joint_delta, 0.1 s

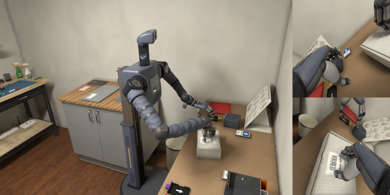R joints 54 28 -75 89 80 -54 -39, 491 -9 895, 2 0 -100, 3 100 0, 46, tips 15 17 124, 21 78 125, 4 78 126, -13 78 122, -27 80 109. L joints 1 53 -43 131 -21 -63 68, 442 226 931, 41 9 -91, -91 5 -40, 80, tips 15 0 124, 21 -94 125, 4 -94 126, -12 -94 122, -28 -94 107. Torso joints 796. Base. Camera 730 -1289 1789, -43 81 -41, 89 44 -7

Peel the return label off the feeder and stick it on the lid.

R487525494549477505530501t500500500i500500500m500500500r500500500l500500500 L500500500500500500500499t500500500i500500500m500500500r500500500l500500500 B500500500
